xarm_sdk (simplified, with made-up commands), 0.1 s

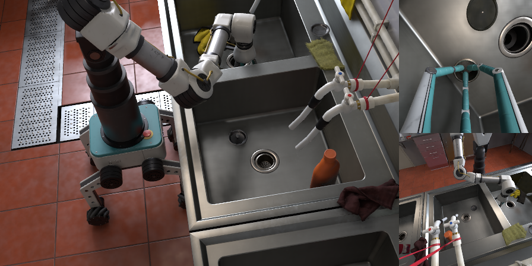R 505 5 35, 0 0 -100, 88 48 0, 10, tips 0 -11 199, 10 5 199, -10 5 199. Base. Camera 244 -1225 1441, 3 59 -81, 98 -16 -8
arm.set_servo_cartesian([505.0, 5.3, 35.0, -179.9, 0.1, 118.7])
arm.set_gripper_position(47)
arm.move_thumb(0.0, -11.4, 199.3)
arm.move_index(9.7, 5.3, 199.0)
arm.move_middle(-9.7, 5.5, 198.9)
base.move(0.0, 0.0, 0.0)

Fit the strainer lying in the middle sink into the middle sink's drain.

arm.set_servo_cartesian([505.4, 5.4, 34.6, -180.0, 0.1, 118.7])
arm.set_gripper_position(95)
arm.move_thumb(0.0, -17.9, 199.3)
arm.move_index(16.7, 9.3, 200.0)
arm.move_middle(-16.2, 9.5, 199.9)
base.move(-0.1, -0.1, 0.0)
